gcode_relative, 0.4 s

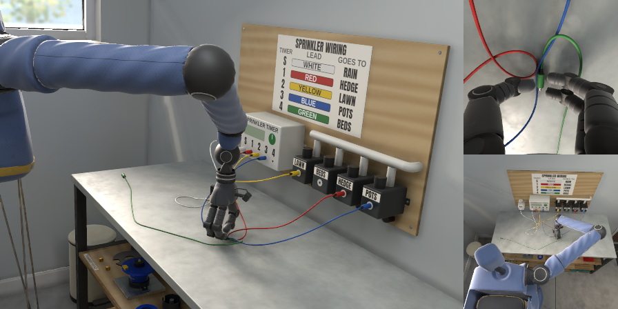R 667 -401 896, 0 0 -100, -88 -47 0, 18, tips 0 -21 158, 15 20 160, -15 20 160. Base. Camera -160 -1661 1583, 53 80 -27, 84 -54 6

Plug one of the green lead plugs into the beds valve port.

G91 G1 X-0.1 Y-0.4 Z-8.5 A0.0 B0.0 C0.0 S18.3
M100 (middle) 0.0 0.1 -1.1
